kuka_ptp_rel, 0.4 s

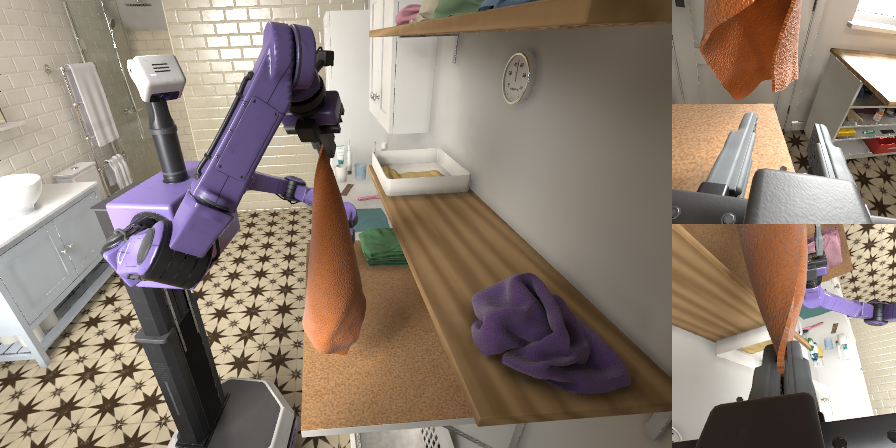R joints 113 38 125 68 -8 -141 -155, 494 -179 1465, 13 61 -79, -99 15 -5, 7. L joints 51 46 117 103 121 57 89, 464 -3 1088, -11 -97 -20, -99 11 0, 46. Torso joints 837. Base. Camera 597 -817 1647, -12 87 -47, 99 12 -3

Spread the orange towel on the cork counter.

R: PTP_REL {A1 1.86, A2 -2.77, A3 -3.41, A4 -7.12, A5 11.28, A6 -7.93, A7 -4.54}
R: GRIP(4.0)
L: PTP_REL {A1 2.30, A2 -2.90, A3 -1.14, A4 -2.96, A5 -0.84, A6 2.64, A7 -0.61}
